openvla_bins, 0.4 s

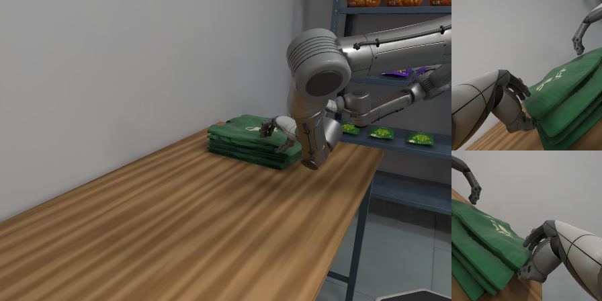R 293 -110 1359, -63 68 37, -76 -64 -12, 50, tips 13 18 134, 25 84 135, 7 84 135, -11 84 131. L 158 -30 1147, -38 53 76, 46 82 -34, 49, tips 13 -18 134, 25 -83 135, 7 -84 135, -11 -84 132. Base. Camera 475, 0 -93 -36

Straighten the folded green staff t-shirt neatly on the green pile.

127 124 123 128 128 128 75 129 140 126 127 120 127 128 124 127 128 122 128 131 123 128 128 128 128 99 128 129 128 127 128 128 128 129 129 128 127 128 128 128 128
